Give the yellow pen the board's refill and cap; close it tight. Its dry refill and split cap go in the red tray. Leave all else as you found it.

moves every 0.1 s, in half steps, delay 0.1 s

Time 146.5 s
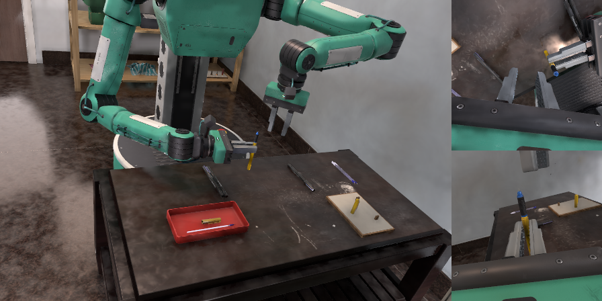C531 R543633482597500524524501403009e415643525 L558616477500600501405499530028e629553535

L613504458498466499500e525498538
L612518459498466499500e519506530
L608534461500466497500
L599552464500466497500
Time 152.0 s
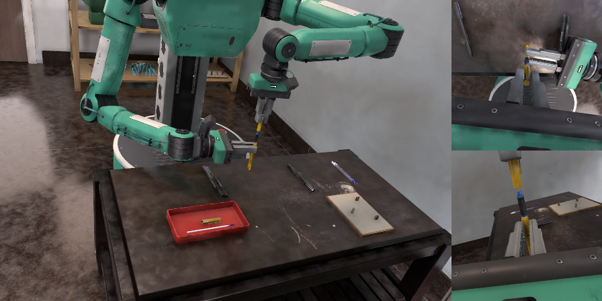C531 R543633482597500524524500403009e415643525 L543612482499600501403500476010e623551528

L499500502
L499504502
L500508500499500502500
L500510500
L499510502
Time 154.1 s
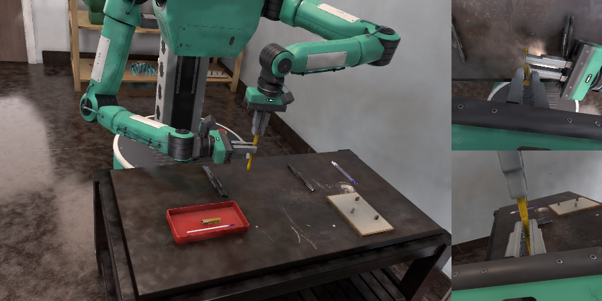C531 R543634482597500524524501403009e415643525 L542622482499600501403499476010e622557528

R499498502 L500498500
hold
hold
hold
hold
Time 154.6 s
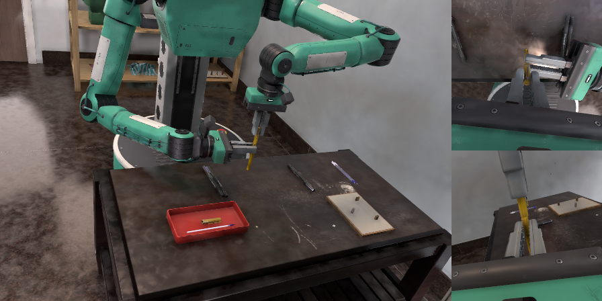C531 R543634482597500524524501403009e415643525 L542622482499600501403499476010e622557528

hold
L500498503
L500498506
L499500502
R500498500 L498500499
hold
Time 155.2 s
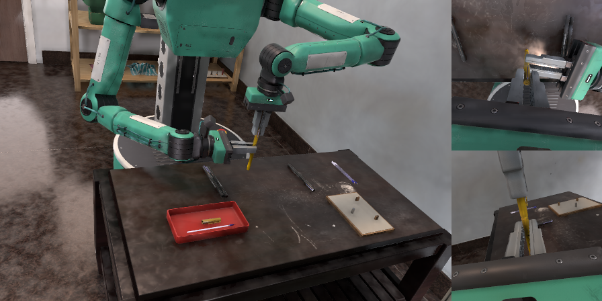C531 R543634483597500524524500403009e415643525 L542622482499600501403499476010e622557528

L502498504
L500498503
L497498500
hold
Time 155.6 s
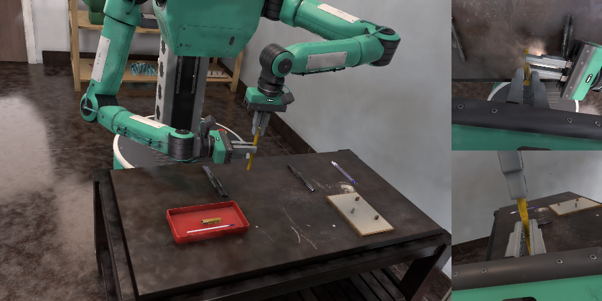C531 R543634483597500524524500403009e415643525 L542622482499600501403499476010e622557528

L499500502
hold
hold
hold
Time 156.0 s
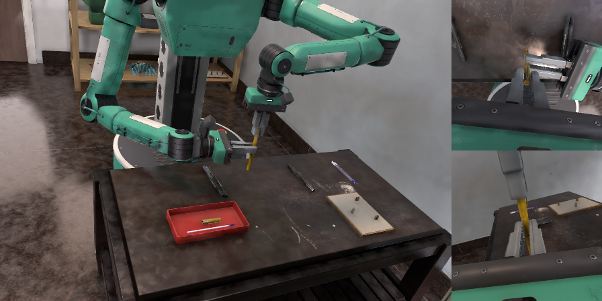C531 R543634482597500524524500403009e415643525 L542623482499600501403499476010e622557528

L500502500
L500506500
L500508503
L500510503
L500512503
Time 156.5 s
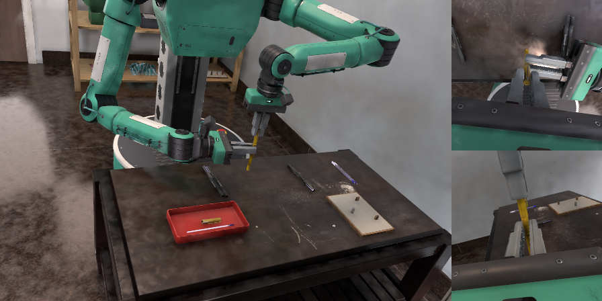C531 R543634482597500524524501403009e415643525 L542623482499600501403499476010e622557528

L499514502
hold
hold
L500504503
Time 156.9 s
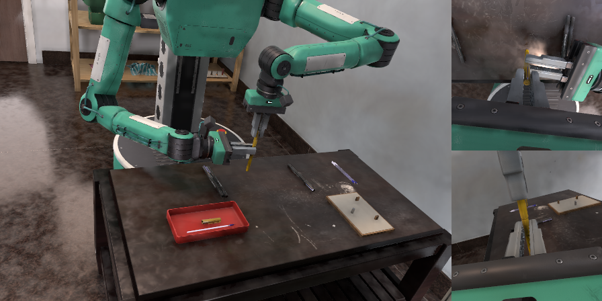C531 R543635482597501524524501403009e415643525 L542624482499600501403499476010e622558528

L500496503
L500492503
L499490502
L499492502
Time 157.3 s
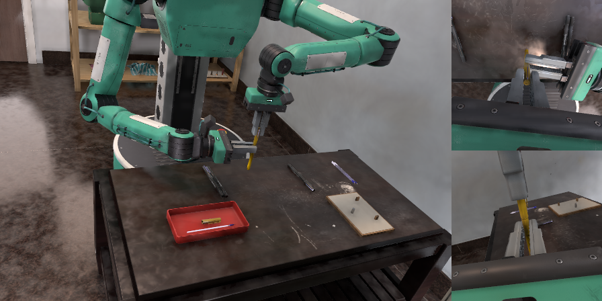C531 R543633482597500524524500403009e415643525 L542622482499600501403499476010e622557528

hold
hold
L499496502500500500514
hold
hold
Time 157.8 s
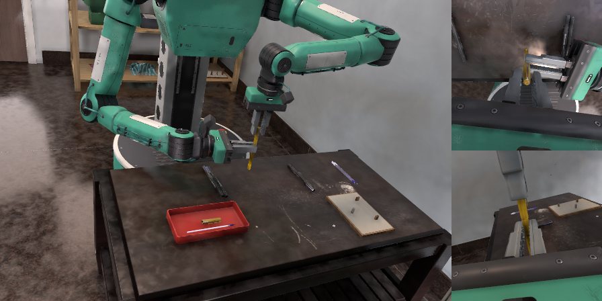C531 R543633482597499524524500403009e415643525 L542622482499600501403499476024e622557528

hold
L502492501500500500516
L502478501
L507460504
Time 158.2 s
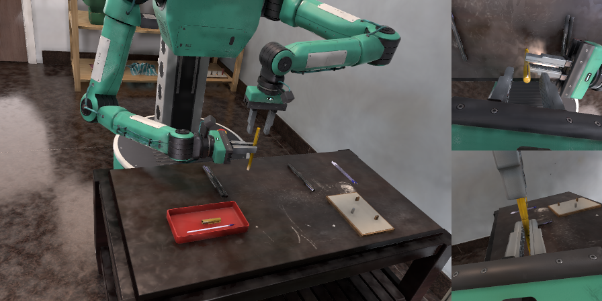C531 R543634482597500524524500403009e415643525 L543620482499600501403499476040e622556528

L521446510500498500500
L551450523500496500500
L589474540500492500500
L613496553500488500500
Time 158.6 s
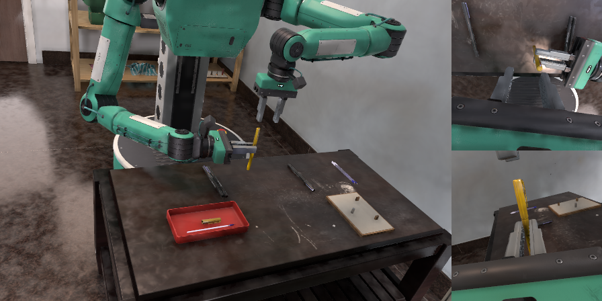C531 R543634482597500524524500403009e415643525 L553611487499600500404499473040e630551537

L620502556500488500500
R503498500496498502500 L620502556501488498500e561492622
R508498499489492506500 L620502556501488498500e553492628
R518500497480480511500 L620502556501488498500e542492626
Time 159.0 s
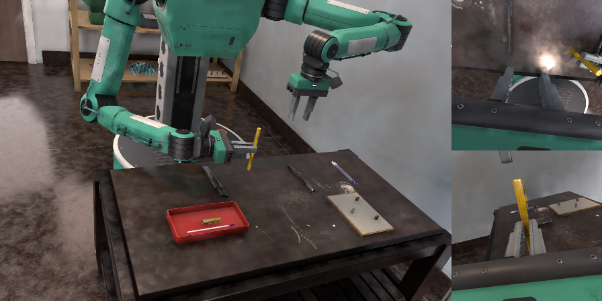C531 R544634482597501525525499403009e415643525 L575612497499600500406499466040e641550557

R531500495466468518500 L620502556500490497500e532496628
R538504493456462523500 L619502555500490497500e523496626
R541500493449458525500 L620498556500488497500
R539508494448456526500 L613500553501488498500
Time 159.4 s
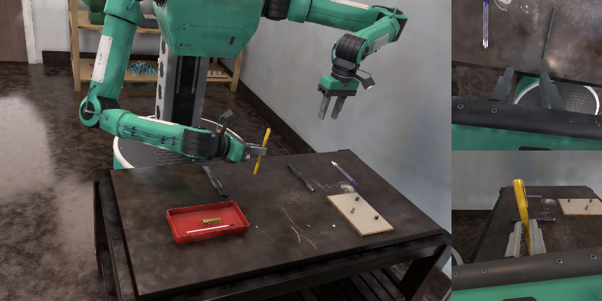C531 R551634482587522543547480414009e421639507 L600613509499600500409499458040e648549584

R539506491448456526500 L601500548500490500500
R538510493448456526500 L579500537500492500500
R538512493449456525500 L553500524
R535516493451456526500 L526498512500498497500
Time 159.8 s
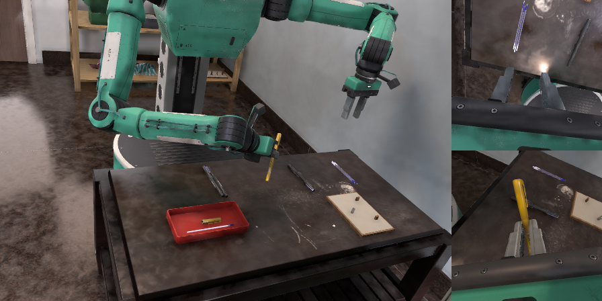C531 R559637480564555553576464446009e436627486 L619613519499600500412499452040e648549605

R534518495450456528500
R534520495448456526500
R531522495449456525500
R529524494449456525500
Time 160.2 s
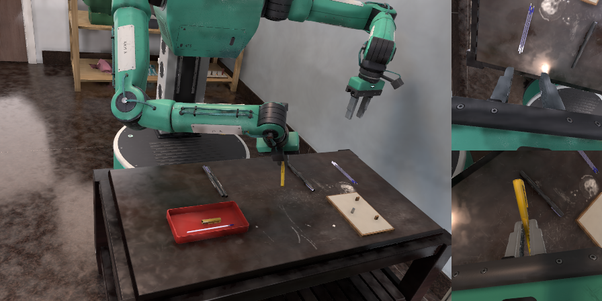C531 R567641479535583543593467486009e454614474 L622613520500600500412500452040e648549608

R531524495449456525500 L499498502
R530526496451458523500
R527530497453462523500
R521534497463468518500
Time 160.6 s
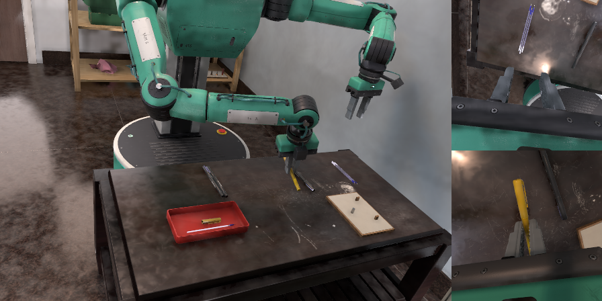C531 R573647478509598517596486525009e473601471 L622613520500600500412500452040e648549608

R515534497474478512500
R507534498483488507500
R502536501492494503500
R499536502
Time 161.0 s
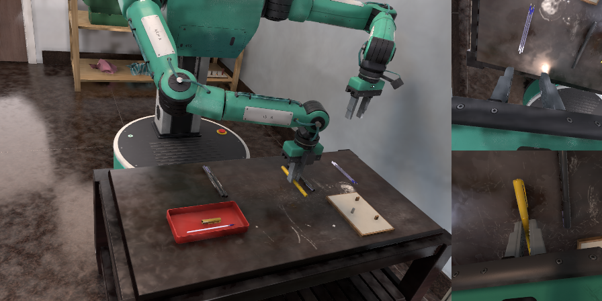C531 R576655478500600500592500540009e482597474 L622613520500600500412500452040e648549608

R499530502e502506507
R499518502
hold
R499500502
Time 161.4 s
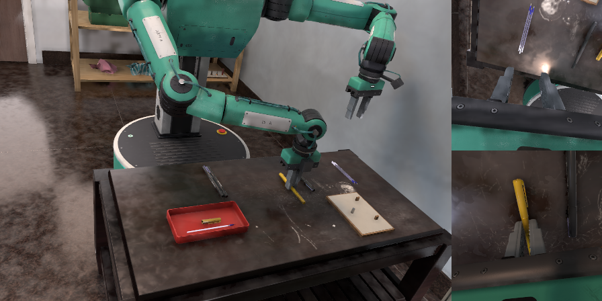C531 R576661478499600500592501540009e483599476 L622613520500600500412500452040e648549608

hold
hold
R499498502
hold
L497496500
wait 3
R499498502500500500515
hold
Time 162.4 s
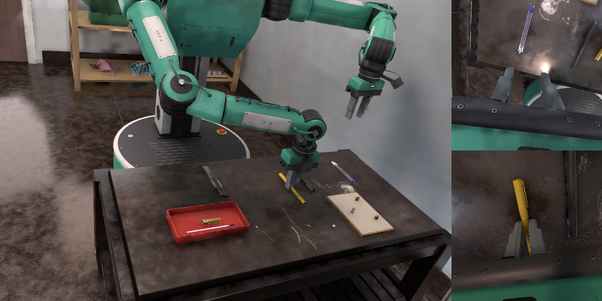C531 R576661478499600500592501540011e483599476 L622613520500600500412500452040e648549608

hold
hold
R498492499
R498484499
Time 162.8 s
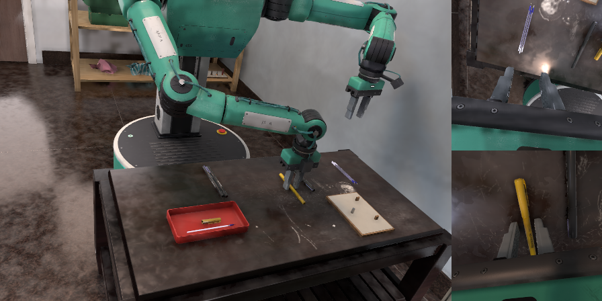C531 R576661478499600500592501540024e483599476 L622613520500600500412500452040e648549608

R497466500
R495444503
R485424508
R469414518
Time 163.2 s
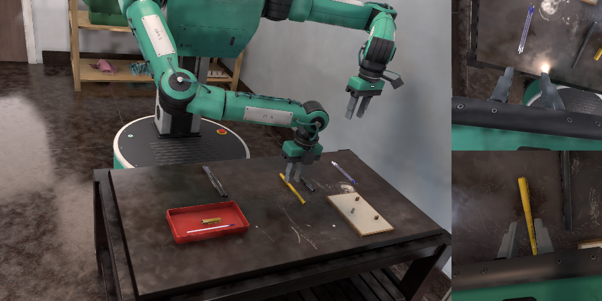C531 R576652478500600500592500540024e483597474 L622613520500600500412500452040e648549608

R458418524500500500526e468480470
R458428524
R465446520
R475468513
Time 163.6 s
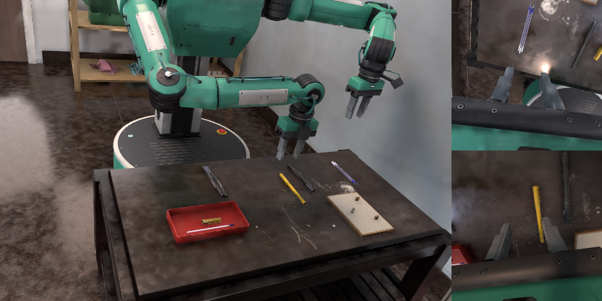C531 R567636483500600499591500540050e475593467 L622613520500600500412500452040e648549608

R486482507
hold
hold
R499498502
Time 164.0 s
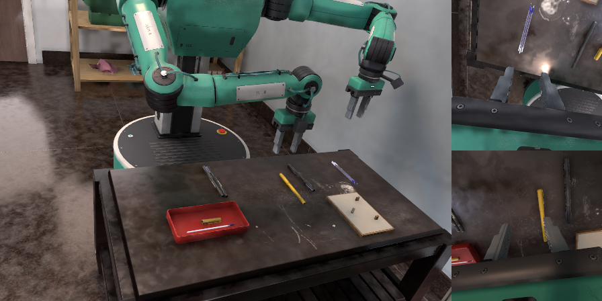C531 R565634484500600500591500540050e474593466 L622613520500600500412500452040e648549608

hold
hold
hold
hold
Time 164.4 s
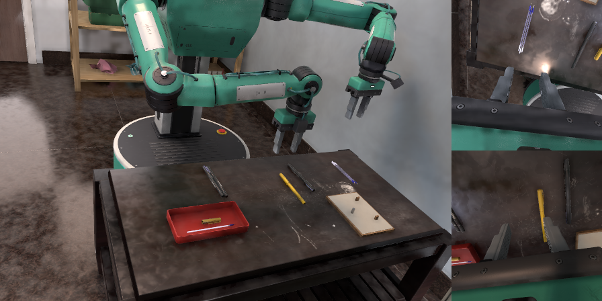C531 R565634484499600500591501540050e475593466 L622613520500600500412500452040e648549608

hold
hold
hold
hold
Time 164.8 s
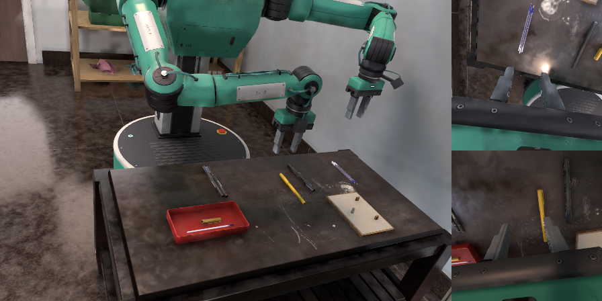C531 R565634484499600500591501540050e475593466 L622613520500600500412500452040e648549608

done
